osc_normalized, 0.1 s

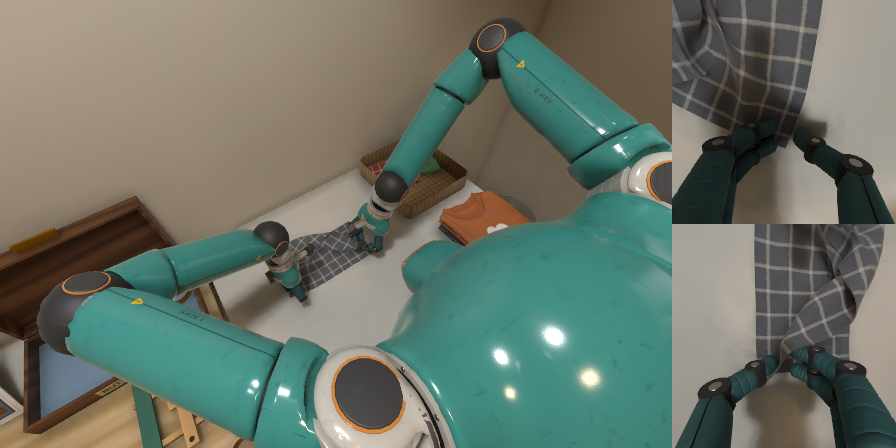R 402 -18 830, 19 20 -96, 98 7 20, 12, tips 0 -15 145, 12 14 146, -12 14 146. L 389 200 818, 2 -3 -100, -100 -8 -1, 17, tips 0 19 145, 12 -15 147, -12 -15 147. Base. Camera 1 254 1545, 55 -27 -79, -53 -85 -8

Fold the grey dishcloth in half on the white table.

[-0.009, -0.001, 0.000, 0.000, 0.000, 0.000, 0.46, 0.000, 0.000, 0.000, 0.000, 0.000, 0.000, 0.000, 0.000, 0.000, -0.011, 0.002, 0.000, 0.001, -0.011, 0.000, 0.54, 0.000, 0.000, 0.000, 0.000, 0.000, 0.000, 0.000, 0.000, 0.000, 0.000, 0.000, 0.000]
